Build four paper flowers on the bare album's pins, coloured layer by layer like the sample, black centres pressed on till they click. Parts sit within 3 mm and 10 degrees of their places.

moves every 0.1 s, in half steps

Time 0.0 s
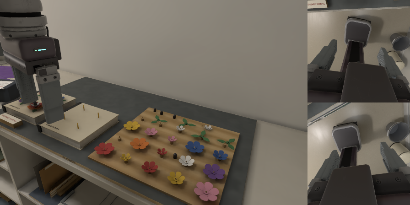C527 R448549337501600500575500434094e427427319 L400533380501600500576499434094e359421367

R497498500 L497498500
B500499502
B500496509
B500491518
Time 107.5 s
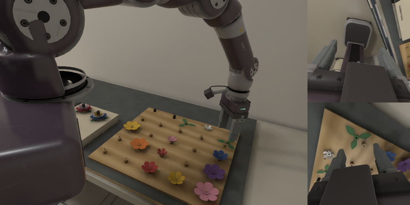C527 R565601399499600500516500401064e522498370 L380551373501600500592499539094e374439331

R519506492
hold
R502496499
hold
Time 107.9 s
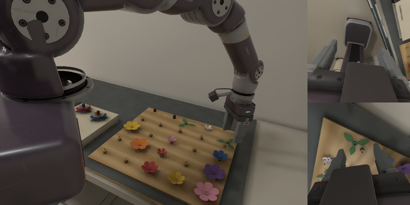C527 R568602399500600500515500401064e523501369 L380551373501600500592499539094e374439331

R499500498
R499510498
R502522499
R502528499
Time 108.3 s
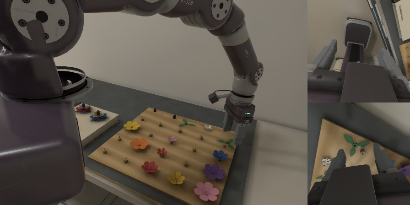C527 R568605399500600500515500401064e523503369 L380551373501600500592499539094e374439331

R500528497
R498526497500502500500
R498522497
R498516497
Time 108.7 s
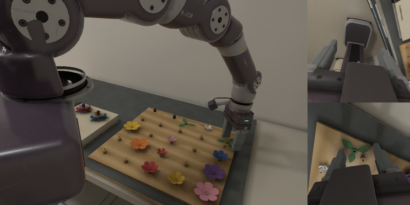C527 R568611399500600500514500401064e523509369 L380551373501600500592499539094e374439331

R499508498
R499504498
hold
hold
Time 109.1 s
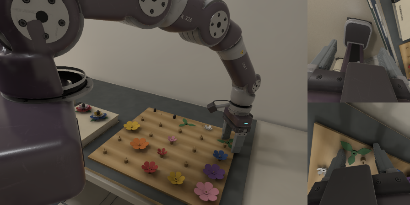C527 R569612399500600500514500401064e523511369 L380551373501600500592499539094e374439331

R499498498500500500495
hold
hold
hold
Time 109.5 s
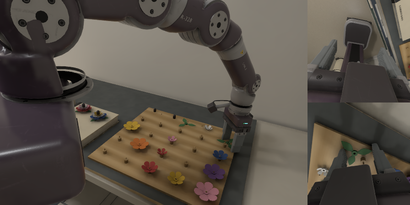C527 R569612399500600500514500401059e523511369 L380551373501600500592499539094e374439331

hold
hold
R499496498500500500497
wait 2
R498498497
hold
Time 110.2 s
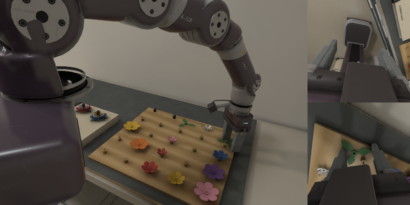C527 R569612399500600500514500401058e523511369 L380551373501600500592499539094e374439331

R499498498502500499496
R499498498502500499509
hold
hold
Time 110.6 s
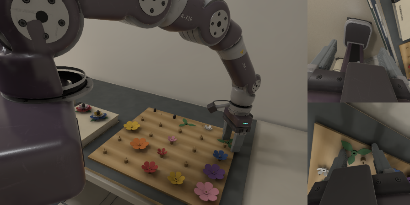C527 R569612399500600501514501401058e523511369 L380551373501600500592499539094e374439331

R499480498
R497460500
R494436499
R486422498498500501500
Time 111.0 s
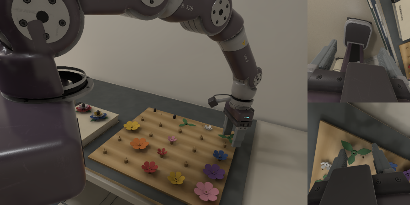C527 R568605399501600501514501401058e523503369 L380551373501600500592499539094e374439331

R457424500
R422442500498498501500
R396466503
R387486504
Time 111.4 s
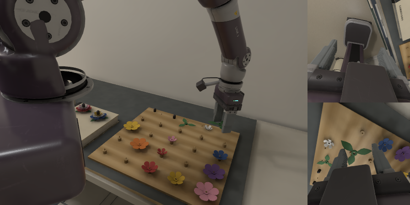C527 R555594399501600500515500401058e516485371 L380551373501600500592499539094e375439331

R384496504500498503500
R384498504
R384498504
R383498502498498501500
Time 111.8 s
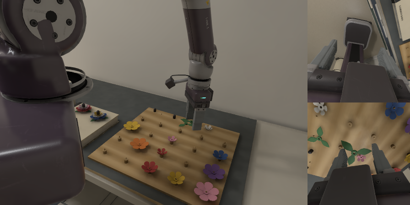C527 R531593401501600500516500401058e506476375 L380551373501600500592499539094e375439331

R381498504
R384500504501498502500
R384500504501498502500e442480530 Le500502500
R384498504
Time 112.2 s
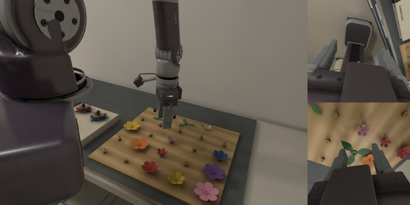C527 R507593402501600500518500402058e493471381 L380551373501600500592499539094e375439331

R383498502498498501500
R384498504
R386498503501498502500
R384498504501498502500
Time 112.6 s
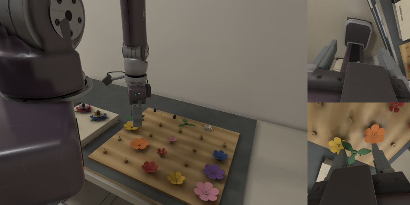C527 R483593403501600500519500402058e477469386 L380551373501600500592499539094e375439331

R386500503
R384500504501498502500
R384500504501496502500
R386502503
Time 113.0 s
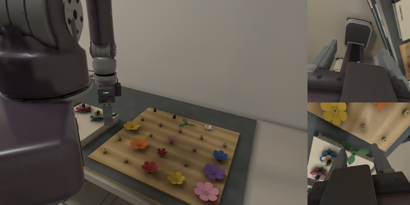C527 R459594404501600500521500402058e459468388 L380551373501600500592499539094e375439331

R394508504
R407512504500498500500
R428510502
R448508502
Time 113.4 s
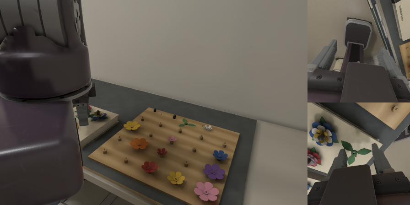C527 R440596405501600500522500402058e444471389 L380551373501600500592499539094e375439331

R473504498
R490502497
hold
hold
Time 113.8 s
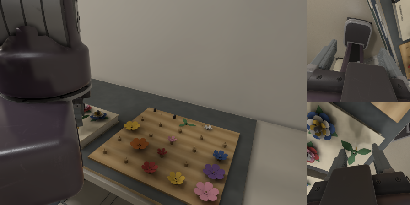C527 R437596405500600500522500402058e441472389 L380551373501600500592499539094e375439331

hold
hold
R495500496
R491502495
R491504495
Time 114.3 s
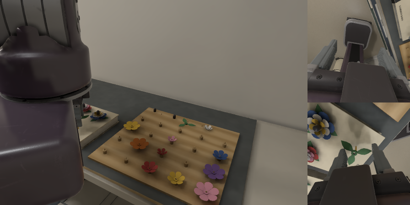C527 R436597405501600500522500402058e440472389 L380551373501600500592499539094e375439331

R492506493
R496506495
R498506497
R499506498
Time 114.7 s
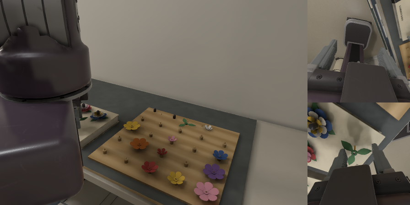C527 R435599404500600500522500402058e439473389 L380551373501600500592499539094e375439331

R499504498
R500504497
R500506497
R500510497
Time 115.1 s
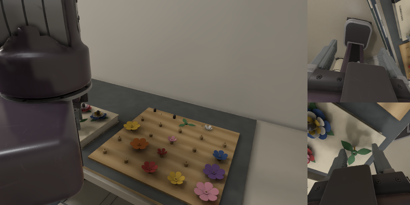C527 R435600404500600500522500402058e439475389 L380551373501600500592499539094e375439331

R499514498
R499514498
R500514497
R500512497
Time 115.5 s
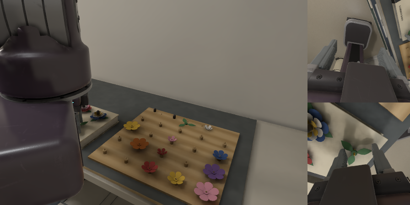C527 R435603404500600500522500402058e439478391 L380551373501600500592499539094e375439331

R500512497
hold
hold
hold
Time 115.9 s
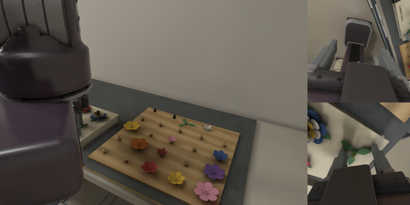C527 R435605404500600500522500402058e439479391 L380551373501600500592499539094e375439331

hold
R499498498500500500510
R499498498500500500506
hold
hold
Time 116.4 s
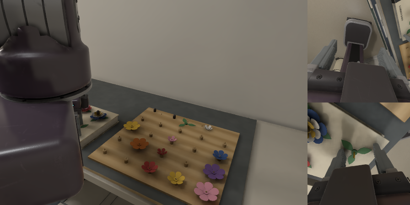C527 R435605404500600500522500402064e439479391 L380551373501600500592499539094e375439331

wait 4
R502498499
hold
hold
hold
R500484497
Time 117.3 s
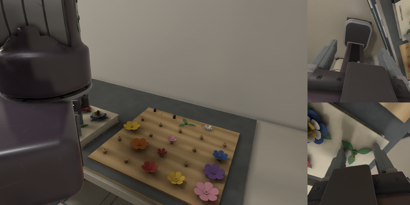C527 R435605404500600500522500402064e439479391 L380551373501600500592499539094e375439331

R500466497
R509446495
R524438494
R555454486500502500500
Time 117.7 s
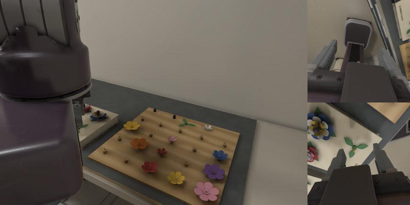C527 R439594403500600501522501402064e442470388 L380551373501600500592499539094e375439331

R582478479498504501500
R597492475498508501500
R602498474500510500500
R599506474500510500500e581508480 Le500498500
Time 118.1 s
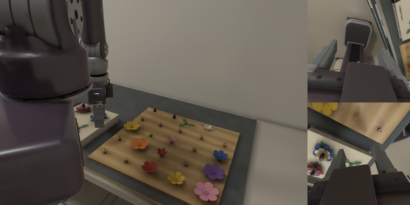C527 R459593399500600500516500401064e457467387 L380551373501600500592499539094e375439331

R598514472500510500500e580518476 Le500498500
R598522472500510500500e580524479 Le500498500
R593526473500510497500e576528484 Le501498502
R586528477500510497500e570528489
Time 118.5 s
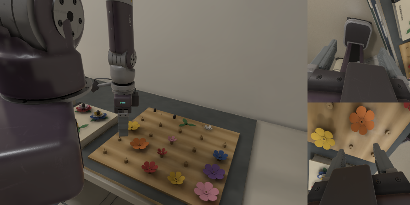C527 R479597394500600500509500400064e473471382 L380551373501600500592499539094e375439331

R572526479500510500500e561526491 Le499500498
R556520484500508500500
R539512488502506499500
R521506491
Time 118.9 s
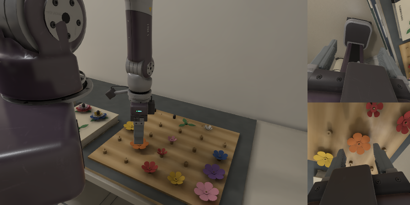C527 R490601392499600500504500400064e484476380 L380551373501600500592499539094e375439331

hold
hold
hold
R498508497
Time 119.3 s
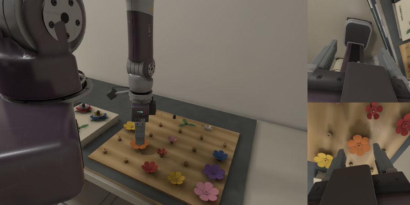C527 R490602392500600500504500400064e484476380 L380551373501600500592499539094e375439331

R498518497
R498522497500502500500e498524501 Le500498500
R499520498e498524497 Le500498500
R499518498e499522498 Le500498500
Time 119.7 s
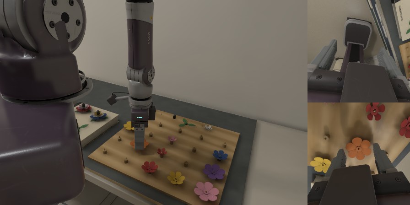C527 R490607392500600500503500400064e484480380 L380551373501600501592499539094e375439331

R499516498e499518498 Le500498500
R498512497e497514500
R499508498e498512497 Le500500500
Re499504498
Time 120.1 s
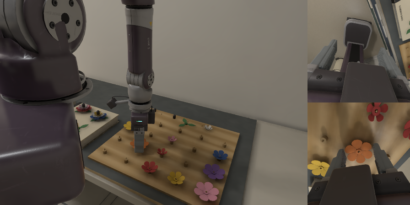C527 R490609392500600500503500400064e484484380 L380551373501600500592499539094e375439331

hold
R499498496
R499498496500500500495
hold
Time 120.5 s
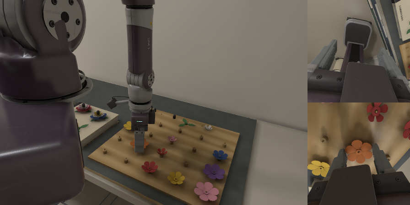C527 R490609391500600500503500400059e484484380 L380551373501600500592499539094e375439331

R499498498
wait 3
R499498498500500500497
R499498498500500500496
hold
